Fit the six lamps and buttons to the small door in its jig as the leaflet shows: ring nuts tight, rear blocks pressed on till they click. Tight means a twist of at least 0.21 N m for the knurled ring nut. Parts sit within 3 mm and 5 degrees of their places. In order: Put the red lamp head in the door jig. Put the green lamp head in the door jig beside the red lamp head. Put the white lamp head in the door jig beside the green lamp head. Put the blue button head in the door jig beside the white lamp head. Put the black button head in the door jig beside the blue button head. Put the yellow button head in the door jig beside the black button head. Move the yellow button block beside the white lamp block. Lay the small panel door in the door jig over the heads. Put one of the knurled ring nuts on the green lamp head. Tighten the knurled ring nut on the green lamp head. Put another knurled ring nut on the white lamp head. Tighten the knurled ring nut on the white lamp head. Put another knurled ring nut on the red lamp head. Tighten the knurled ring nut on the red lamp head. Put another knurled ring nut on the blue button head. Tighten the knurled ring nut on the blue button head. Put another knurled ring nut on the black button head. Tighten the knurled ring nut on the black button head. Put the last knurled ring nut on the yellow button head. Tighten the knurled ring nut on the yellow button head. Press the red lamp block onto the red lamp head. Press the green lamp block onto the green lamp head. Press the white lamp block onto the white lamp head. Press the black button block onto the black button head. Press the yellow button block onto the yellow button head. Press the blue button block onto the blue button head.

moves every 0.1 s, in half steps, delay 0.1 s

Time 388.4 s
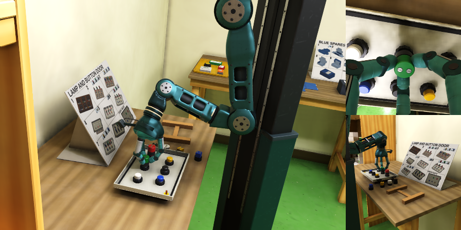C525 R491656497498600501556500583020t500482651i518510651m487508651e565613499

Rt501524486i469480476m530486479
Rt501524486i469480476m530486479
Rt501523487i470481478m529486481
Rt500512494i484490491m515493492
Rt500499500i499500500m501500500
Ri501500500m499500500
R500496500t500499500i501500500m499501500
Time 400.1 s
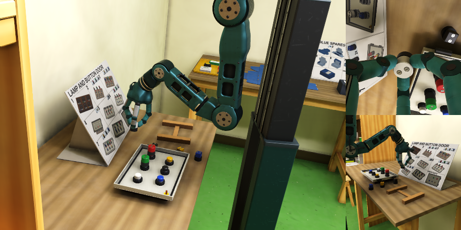C525 R476644538486599493583508445020t500482651i516509652m484509652e555614508

hold
hold
hold
R489500479501492501500
R478500456504482501500
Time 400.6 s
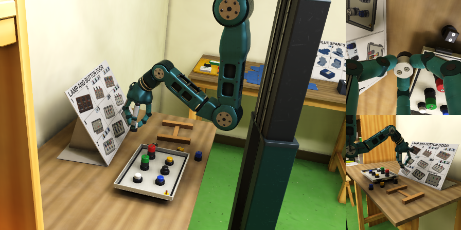C525 R476644537486599493583508445020t500482651i516509652m484509652e555614508

R472502430504472501500
R468502411504464501500i468483475m531483476
R479502396506460503500i468483475m531483476
R493502390504460504500i468483475m531483476
R510502389504460504500i468483476m531484477
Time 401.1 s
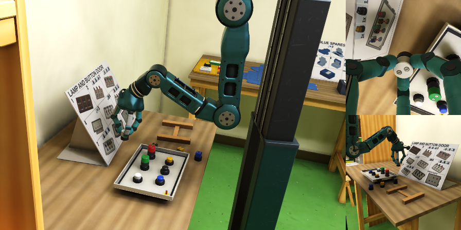C525 R469645517486599494595511470020t500482651i516509652m484509651e555614511

R525502393504458504500i468483476m531484477
R541502399504458504500i468483476m531484477
R553502410504462501500i468483476m531484477
R555508428503466500500i468483476m531484477
R549514444501472501500i468483476m531484477
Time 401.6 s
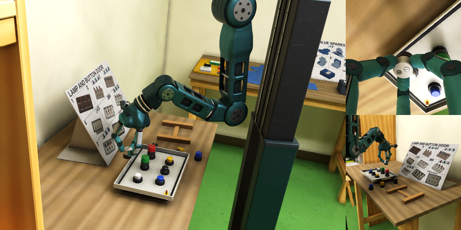C525 R477645489486599495599515508020t500482651i516509652m484509651e560614517

R534522466501482501500i468483476m531484477
R520526481500490500500i468483476m531484477
R510518493i468483476m531484477
R503506497499498499500i468483476m531484477
R500500500i468483476m531484477
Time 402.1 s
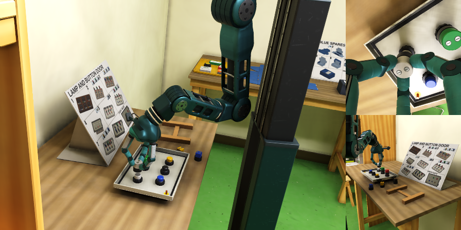C525 R485650480485599495596515523020t500482651i516509652m484509651e564612523

Ri468483476m531484477
R500500500i468483476m531484477
R500504497503496497500i468483476m531484477
R501510493504494496500i468483476m531484477
R500514494503496497500i468483476m531484477
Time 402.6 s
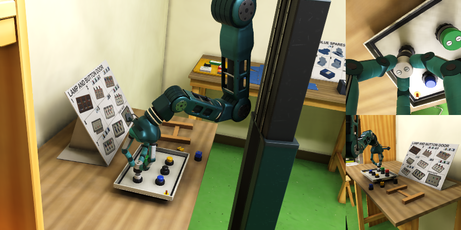C525 R485651480487599495596514525020t500482651i516509652m484509651e563613523

R500516497i468483476m531484477
R500514500i468483476m531484477
R501514501i468483476m531484477
R500512500i468483476m531484477
R500512500i468483476m531484477
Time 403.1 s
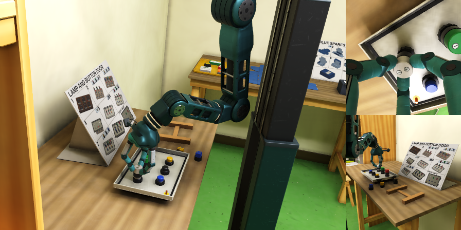C525 R485655479488599496596512526020t500482651i516509652m484509651e563613523

R500510500i468483476m531484477
R500512500i468483475m531484477
Ri468483475m531484477
Ri468483476m531484478
Ri468483476m531484477
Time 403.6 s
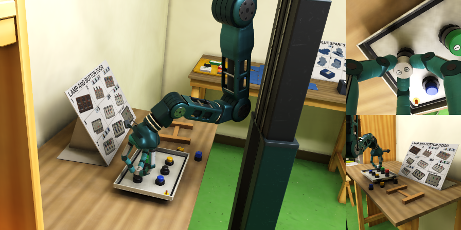C525 R486656479488599496596513526020t500482651i516509651m484509651e563612523

Rt500521489i468483476m531484477
Ri468483476m531484477
R500502500i468483476m531484478
R500494500i468483476m531484478
Ri468483476m531484477
R500494500i468483476m531484477
R500494500500500500500i468483476m531484477
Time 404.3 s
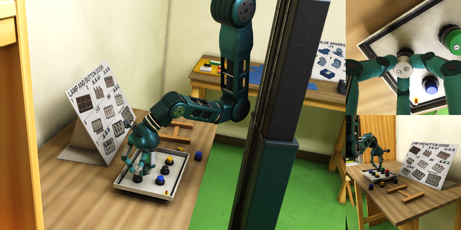C525 R486656479489599496596512526020t500482651i516509651m484509651e563613523

Ri468483475m531484477
Ri468483475m531484477
Rt500516492i475487483m525487484
Rt500506498i491495496m509495496
Rt500499500i501500500m499500500
Rt500499500
R500496500t500498499i501501499m499501499
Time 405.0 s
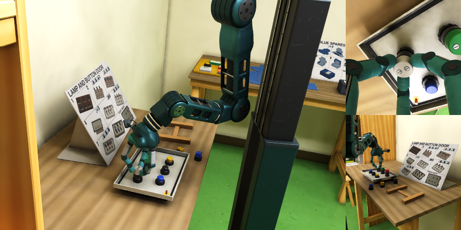C525 R485655479489599496596512526024t500480652i518510652m482510652e563613523

R500490500t500498499i501501499m499501499
R500484500t500494500i505503500m495503500
R500478500t500492501i508505500m492505500
R499472501i507504501m493504501
R495464512499510499500t500495501
